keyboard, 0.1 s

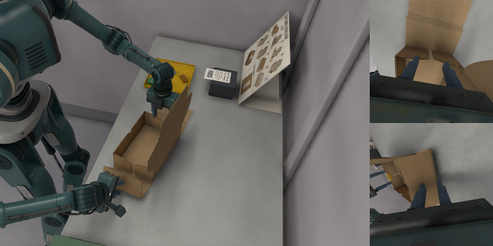R -136 961 609, 31 71 63, -27 70 -66, 26. L -7 932 915, 4 100 -1, 92 -4 -40, 56. Base. Camera 1016, 6 72 69, 100 -8 0

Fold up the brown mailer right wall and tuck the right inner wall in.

R> d1 f4 s1 i3 l1 z21 L> s1 z3
